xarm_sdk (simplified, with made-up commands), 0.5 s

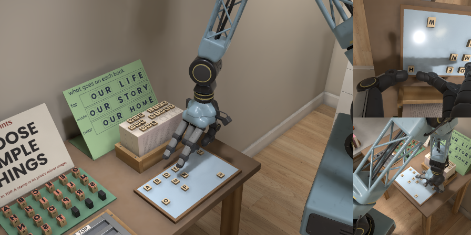R 551 -125 819, 2 6 -100, 29 96 7, 17, tips 0 -21 158, 30 124 157, 0 19 160, -30 123 159. Camera 131 787 1608, 40 -73 -56, -88 -47 -2
arm.set_servo_cartesian([551.1, -124.8, 819.4, 176.2, 0.0, 163.4])
arm.set_gripper_position(95)
arm.move_thumb(0.0, -21.1, 157.6)
arm.move_index(30.3, 124.2, 157.0)
arm.move_middle(0.0, 19.1, 159.8)
arm.move_ring(-30.3, 122.8, 158.8)

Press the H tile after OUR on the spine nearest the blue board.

arm.set_servo_cartesian([549.9, -126.0, 801.2, 176.3, 0.0, 163.4])
arm.set_gripper_position(91)
arm.move_thumb(0.0, -20.1, 157.6)
arm.move_index(30.3, 124.2, 156.9)
arm.move_middle(0.0, 19.2, 159.7)
arm.move_ring(-30.3, 124.5, 157.2)
